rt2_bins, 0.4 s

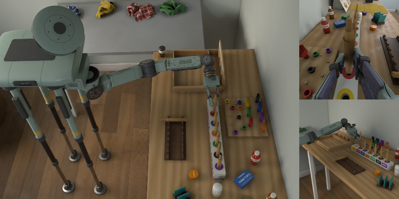R 921 -66 141, 12 -87 -48, -99 -13 0, 19. Base. Camera 718 -1300 1680, -8 63 -77, 100 4 -7

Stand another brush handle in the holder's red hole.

0 128 127 125 128 128 128 232 128 128 128
